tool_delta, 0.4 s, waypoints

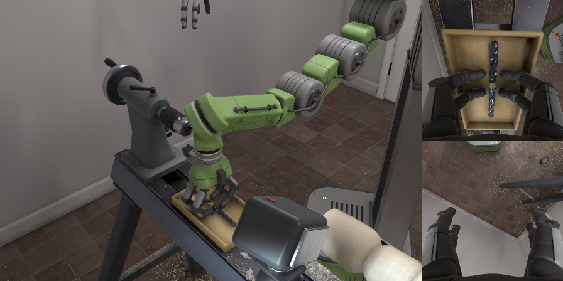R -71 496 1421, 0 100 0, -29 0 -96, 126, tips 18 -74 147, 18 74 147, -18 74 147, -18 -74 147. L -29 710 729, 0 100 0, 78 0 62, 22, tips 19 19 130, 18 -19 130, -18 -19 131, -18 18 130. Camera 1649, -3 58 82, 100 4 0

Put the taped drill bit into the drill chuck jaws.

R500500500500500500500 L501500502500500500494t500496500i500503500m500504500r500497500
